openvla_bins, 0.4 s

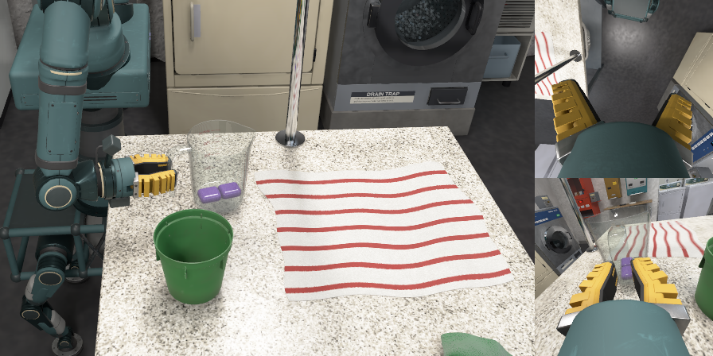R -185 -10 1178, 92 -12 38, 37 60 -71, 18. L -64 -613 1396, -6 78 62, -13 -62 77, 87. Camera 848, 6 -78 -62

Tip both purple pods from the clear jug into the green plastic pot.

127 101 85 119 110 141 20 128 128 128 128 128 128 254
